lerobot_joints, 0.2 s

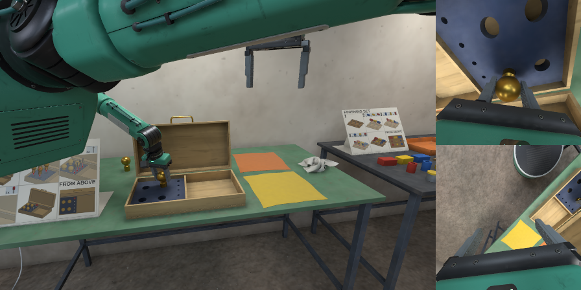R joints 149 83 -128 123 -73 104 -141, 406 -435 477, 0 0 -100, 0 100 0, 110. L joints 74 23 -114 105 50 -70 107, 505 60 76, 27 5 -96, -18 98 0, 48. Torso joints 783. Base. Camera -116 -583 494, 82 48 -30, 50 -87 -2
{"right_j1.pos": 149.2, "right_j2.pos": 83.0, "right_j3.pos": -128.1, "right_j4.pos": 122.6, "right_j5.pos": -73.2, "right_j6.pos": 104.0, "right_j7.pos": -140.6, "right_grip.pos": 100, "left_j1.pos": 74.4, "left_j2.pos": 22.7, "left_j3.pos": -113.5, "left_j4.pos": 105.0, "left_j5.pos": 50.0, "left_j6.pos": -70.2, "left_j7.pos": 106.9, "left_grip.pos": 44, "t1.pos": 782.5, "forward.pos": 0.0, "left.pos": 0.0, "turn_left.pos": 0.0}

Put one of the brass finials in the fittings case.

{"right_j1.pos": 149.2, "right_j2.pos": 83.0, "right_j3.pos": -128.1, "right_j4.pos": 122.6, "right_j5.pos": -73.3, "right_j6.pos": 104.0, "right_j7.pos": -140.6, "right_grip.pos": 100, "left_j1.pos": 74.0, "left_j2.pos": 22.6, "left_j3.pos": -113.6, "left_j4.pos": 104.6, "left_j5.pos": 49.7, "left_j6.pos": -70.0, "left_j7.pos": 106.8, "left_grip.pos": 38, "t1.pos": 782.6, "forward.pos": 0.0, "left.pos": 0.0, "turn_left.pos": 0.0}
